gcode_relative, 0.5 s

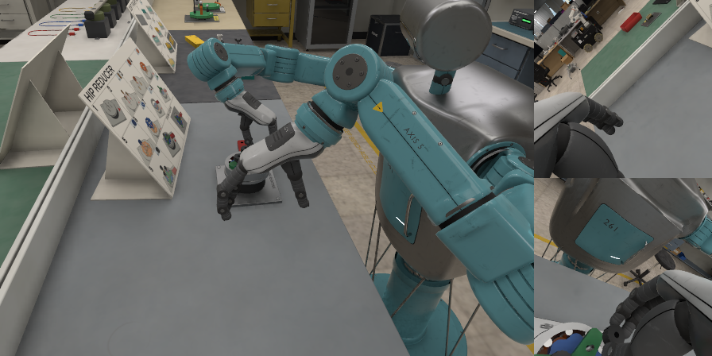R 504 -73 972, 0 0 -100, -88 48 0, 16, tips 15 32 124, 24 64 125, 6 62 125. L 541 232 1061, 1 0 -100, -100 0 -1, 96, tips 15 12 123, 21 -106 124, 4 -106 125. Base. Camera 620 642 1409, -16 -80 -58, -99 17 3

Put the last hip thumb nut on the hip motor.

T1 G91 G1 X4.7 Y-8.0 Z-10.3 A0.0 B0.0 C0.0 S1.6
